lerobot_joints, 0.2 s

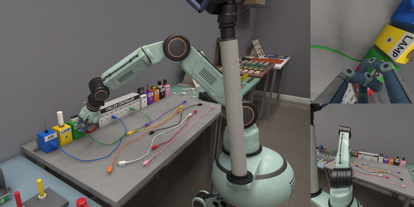R joints -37 31 84 -38 38 62, 555 330 871, 47 0 -88, 88 0 47, 13, tips 0 28 102, 6 5 145, -5 5 145. Torso joints 149. Base. Camera -253 933 1354, 53 -77 -34, -82 -57 1
{"j1.pos": -36.5, "j2.pos": 31.0, "j3.pos": 84.2, "j4.pos": -38.3, "j5.pos": 37.7, "j6.pos": 61.8, "grip.pos": 9, "thumb_x.pos": 0.0, "thumb_y.pos": 28.4, "thumb_z.pos": 101.9, "index_x.pos": 5.9, "index_y.pos": 4.6, "index_z.pos": 144.7, "middle_x.pos": -5.3, "middle_y.pos": 4.9, "middle_z.pos": 145.5, "t1.pos": 149.1, "forward.pos": 0.0, "left.pos": 0.0, "turn_left.pos": 0.0}

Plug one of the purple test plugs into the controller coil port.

{"j1.pos": -36.7, "j2.pos": 30.6, "j3.pos": 84.7, "j4.pos": -38.5, "j5.pos": 37.6, "j6.pos": 62.3, "grip.pos": 7, "thumb_x.pos": 0.0, "thumb_y.pos": 28.3, "thumb_z.pos": 102.6, "index_x.pos": -2.9, "index_y.pos": 3.8, "index_z.pos": 140.5, "middle_x.pos": 3.8, "middle_y.pos": 5.2, "middle_z.pos": 141.3, "t1.pos": 149.1, "forward.pos": 0.0, "left.pos": 0.0, "turn_left.pos": 0.0}
